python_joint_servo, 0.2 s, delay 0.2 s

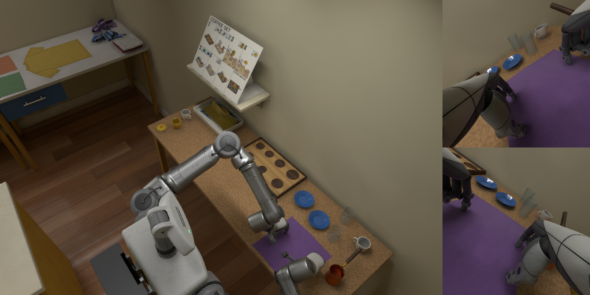R joints 23 59 -36 139 31 -86 67, 527 -262 16, 1 7 -100, 100 -2 0, 38, tips 12 13 134, 16 87 136, 7 47 80, -11 44 71. L joints 106 23 -103 104 -121 63 -65, 534 -87 16, 0 -7 -100, -100 5 0, 38, tips 12 -13 134, 16 -88 135, 7 -47 80, -11 -43 71. Torso joints 652. Base. Camera -76 -473 1360, 41 54 -74, 79 -62 -1
right.servo_j([0.400, 1.036, -0.623, 2.431, 0.537, -1.494, 1.177])
right.gripper.move(0.038)
right.move_thumb(0.012, 0.013, 0.134)
right.move_index(0.016, 0.087, 0.136)
right.move_middle(0.007, 0.047, 0.080)
right.move_ring(-0.011, 0.044, 0.071)
left.servo_j([1.857, 0.402, -1.803, 1.810, -2.111, 1.102, -1.136])
left.gripper.move(0.038)
left.move_thumb(0.012, -0.013, 0.134)
left.move_index(0.016, -0.088, 0.135)
left.move_middle(0.007, -0.047, 0.080)
left.move_ring(-0.011, -0.043, 0.071)
torso.move(0.652)
base.move(0.000, 0.000, 0.000)

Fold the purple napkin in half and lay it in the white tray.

right.servo_j([0.394, 1.031, -0.629, 2.422, 0.527, -1.486, 1.173])
right.move_thumb(0.013, 0.013, 0.134)
right.move_index(0.016, 0.088, 0.136)
left.servo_j([1.848, 0.396, -1.808, 1.802, -2.119, 1.099, -1.134])
left.move_thumb(0.013, -0.013, 0.134)
